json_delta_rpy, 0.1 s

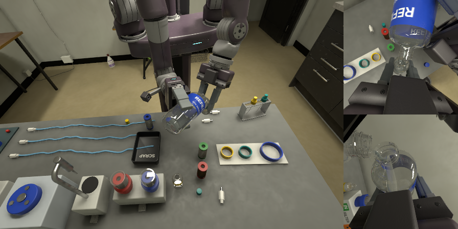R 526 -77 274, 99 9 5, -6 8 99, 63. L 443 11 214, 31 -37 -88, -77 -64 0, 33. Base. Camera 793 -141 596, -66 7 -75, 19 98 -7

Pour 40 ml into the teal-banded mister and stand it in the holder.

{"right": {"position": {"x": 0.0, "y": -0.3, "z": -1.0}, "rotation": {"roll": 0.4, "pitch": 0.5, "yaw": 0.0}, "grip": 0.56}, "left": {"grip": 0.00}}
